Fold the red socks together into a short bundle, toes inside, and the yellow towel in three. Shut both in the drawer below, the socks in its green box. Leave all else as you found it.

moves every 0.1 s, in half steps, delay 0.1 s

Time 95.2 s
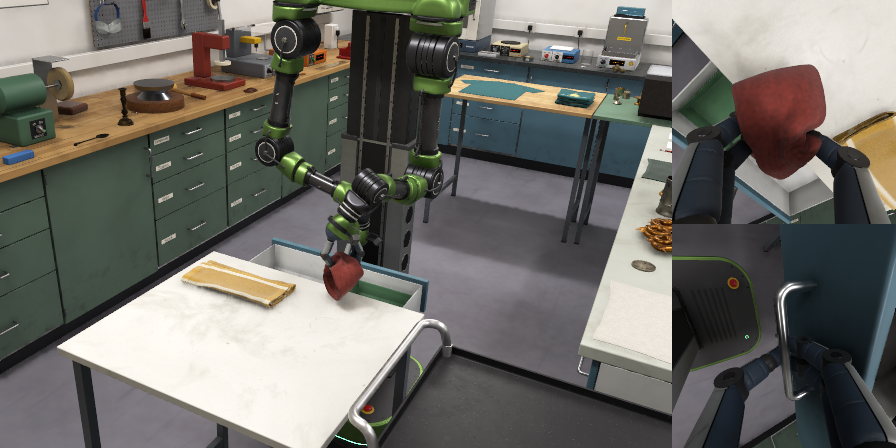C524 R521748722478588459460453421000t500497643i512503644m488503645e454663770 L512701638500600500406500466023t500518645i512473646m488482647e573664716

Rt500498500i500502500m500502500 L569510578500528500500
Rt500497499i500502499m500502499 L584514595500536500500
Rt500497499i500502499m500502499 L590520602500538500500
Rt500486500i500511499m500511499 L590534600500542500500
R503492503t500490502i500506500m500506500 L581550592502540499500
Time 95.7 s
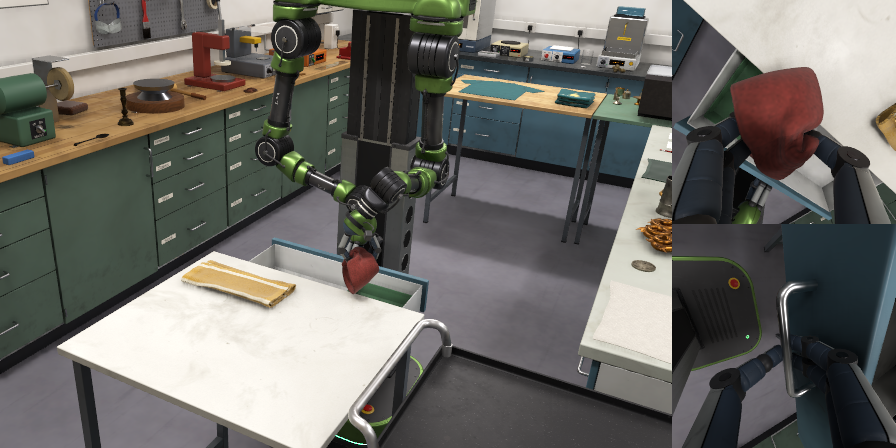C524 R521747723478589459459454421000t500493643i512509646m488510646e454662770 L526703652500600500401500485023t500518645i512473646m488482647e580662732

R505480509497496497500t500487502i500514500m500514500 L564580574502528499500
R506462513495492491500t500484501i500518500m500517500 L546606554
R505438517492490486500t500484500i500516500m500516500 L528628536500506500500
R505418517490492480500t500489500 L515636523
R499406513490496478500i500504500 L508632514
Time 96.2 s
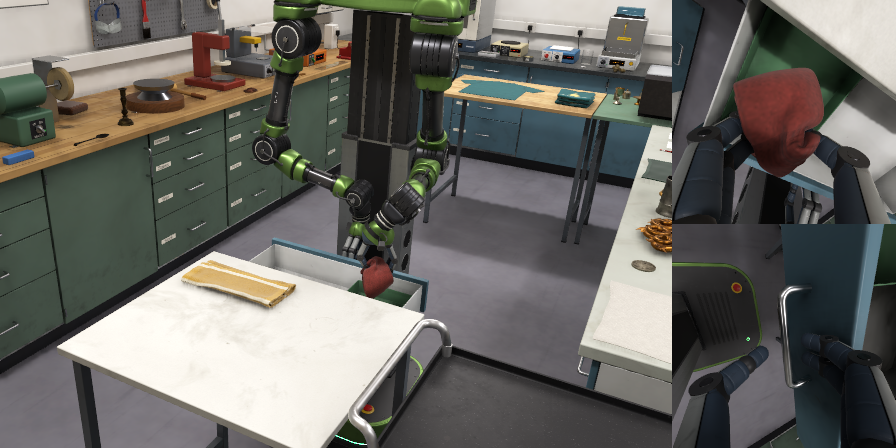C524 R523742725483588456460453421040t500471645i512529646m488529646e450662772 L538720666500600500400500503023t500518645i512473646m488482647e581657748

R491400505490502478500i500501501 L505622509
R479400493494510479500 L504602505
R465404485499520482500t500499500 L503586503
R448416475506532484500 L502568501
R433430467509542487500 L500556500
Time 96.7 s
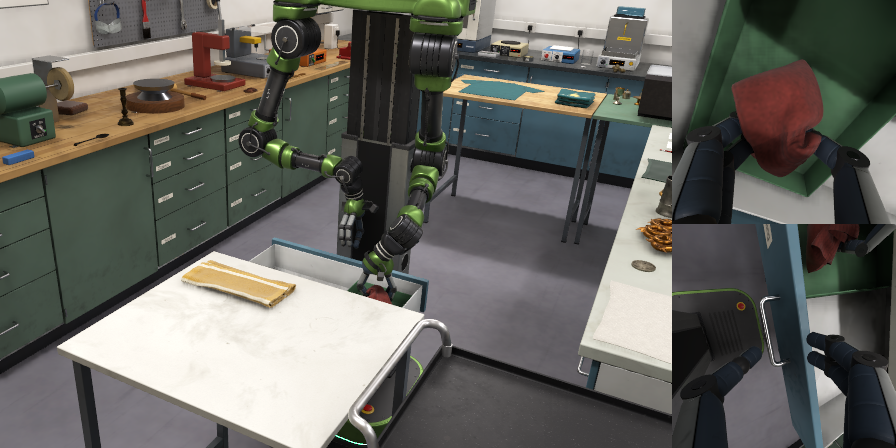C524 R520723725495588452451456424049t500466645i512533647m488533646e439657778 L539744668500600500400500504023t500518645i512473646m488482647e580658745

R421446462511550489500 L501536502t500509501i500493501m500492501
R414456459512556491500 Lt500524501i500482501m500476501
R412462458512560491500 Lt500533500i500476500m500469500
R411464456510562491500 Lt500530499i500480500m500470499
R411466454509564489500 Lt500523497m500476497
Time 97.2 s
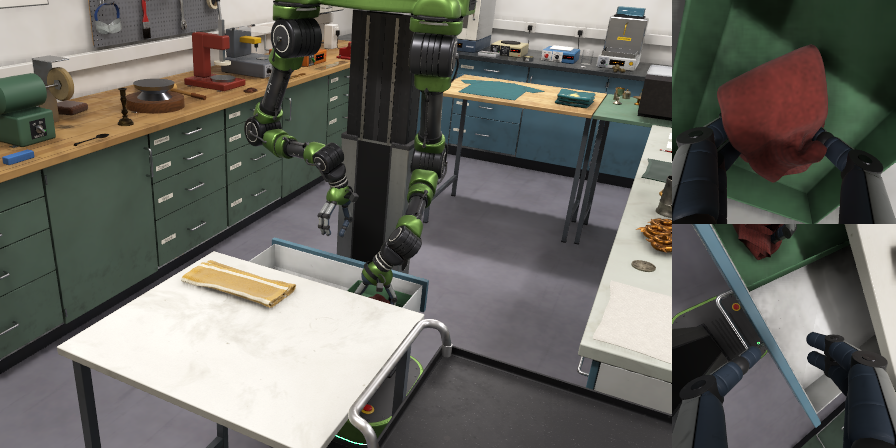C524 R505711718489592462425467443050t500466645i512533647m488533646e443654795 L539751669500600500400500503059t500538647i512458647m488465648e579659743

R408468453507564488500 Lt500515497m500489498
R408472451506562486500 Lt500509498m500499500
R407478449505560486500 Lt500499501
R407486447505558486500 Lt500494502m500503501
R408494444503556487500 Lt500493501
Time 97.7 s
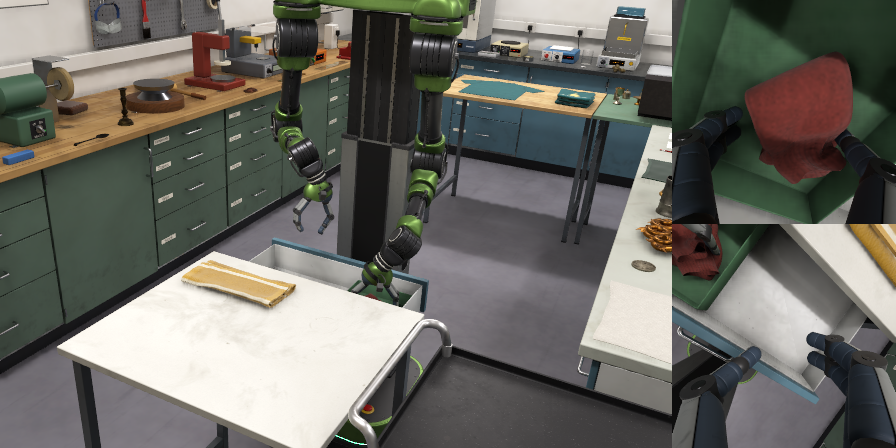C524 R487706709484595474405478478050t500466645i512533647m488533646e464654804 L539751669500600500400500503098t500561644i512447647m488445646e579659743

R408502444503550487500
R407506442503546487500 Lt500498500
R406508443503540487500
R406508445502536485500 L500500500
R406508445502532485500
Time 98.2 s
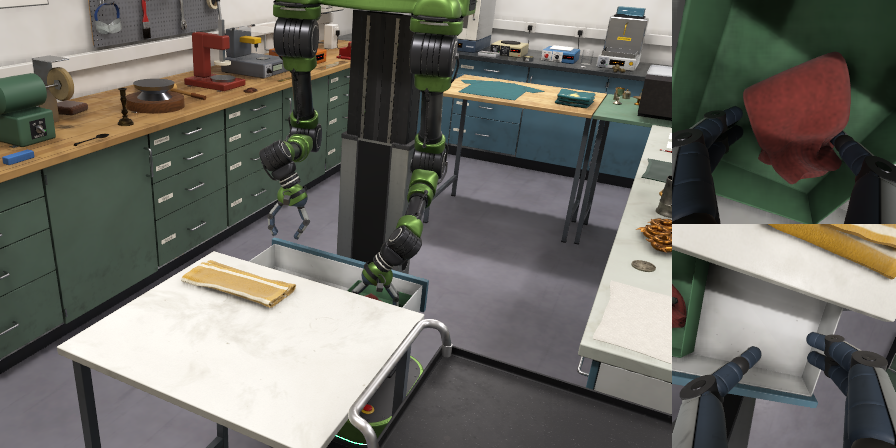C524 R468706697486597482401488512050t500466645i512533647m488533646e479659793 L539751669500600500400500504091t500555645i512447647m488447647e579659743

R406508445500528485500
R406508445500524485500
R407508447500520485500
R407508447502516483500
R405506447502514483500 L500496500
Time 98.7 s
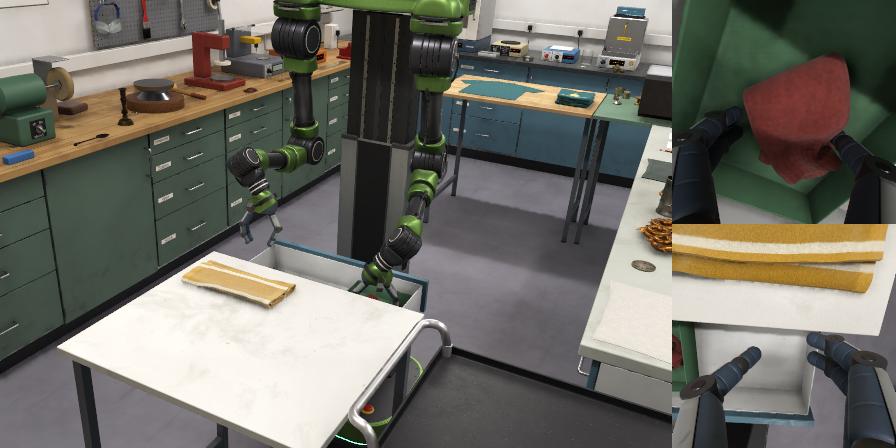C524 R449708686494599485405499531050t500466645i512533647m488533646e479663774 L539751668500600500400500504091t500555645i512447647m488447647e579659743

R405506447503512481500 L500480500
R405506447503510481500 L500458500
R405506449503508481500 L501424502
R405506449505508480500 L501394504
R408506451506508484500 L501370504
